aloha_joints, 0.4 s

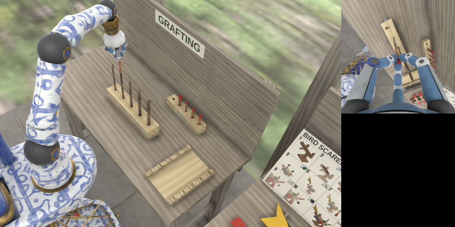R joints -33 27 1 80 -2 66 84, 514 290 1107, 13 5 -99, 64 -76 5, 4, tips 0 -9 146, 9 5 145, -9 5 146. Torso joints 569. Base. Camera 37 -704 2067, 39 49 -78, 82 -58 4
[-0.574, 0.468, 0.013, 1.392, -0.043, 1.149, 1.469, 0.03, 0.000, -0.009, 0.146, 0.009, 0.005, 0.145, -0.009, 0.005, 0.146, 0.569, 0.000, 0.000, 0.000]

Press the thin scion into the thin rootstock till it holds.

[-0.575, 0.480, 0.012, 1.421, -0.043, 1.108, 1.471, 0.06, 0.000, 0.008, 0.136, -0.011, -0.009, 0.131, 0.013, -0.007, 0.130, 0.569, 0.000, 0.000, 0.000]
